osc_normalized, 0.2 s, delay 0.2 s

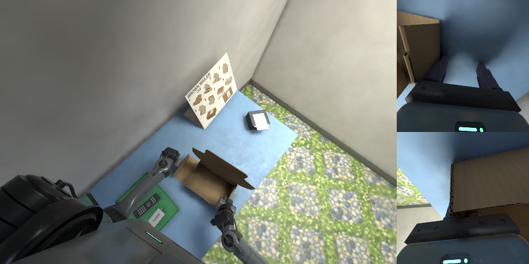R 250 -139 823, 43 -3 -90, 8 100 0, 13. L 285 238 814, 0 4 -100, 7 100 4, 68. Base. Camera 209 27 1776, 32 18 -93, 49 -87 0

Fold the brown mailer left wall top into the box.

[0.000, 0.000, 0.000, 0.000, 0.000, 0.000, 0.92, -0.004, -0.012, 0.010, 0.000, 0.000, 0.000, -0.45, 0.000, 0.000, 0.000]
